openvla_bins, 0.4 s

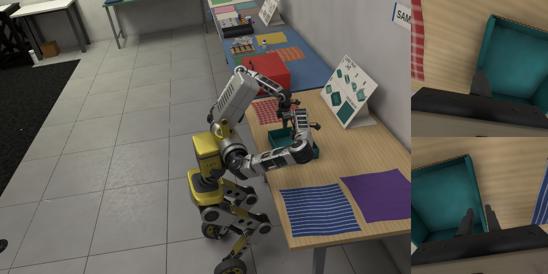R 485 60 1673, 15 79 60, 13 58 -80, 26. L 458 -60 1865, 16 79 59, 14 58 -80, 0. Base. Camera 2006, -15 -79 -59

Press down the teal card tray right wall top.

128 129 130 128 128 128 0 127 124 125 128 128 128 0 128 128 128
